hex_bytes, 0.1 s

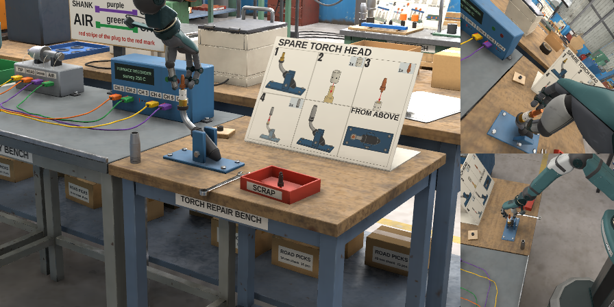R -115 392 1801, -2 100 -6, 72 6 70, 26, tips 15 26 124, 24 68 125, 6 67 125. Base. Camera 582, 0 30 95, 100 -1 0

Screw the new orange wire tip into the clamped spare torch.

80080080087780280AB87800800800800800800800800800800800800
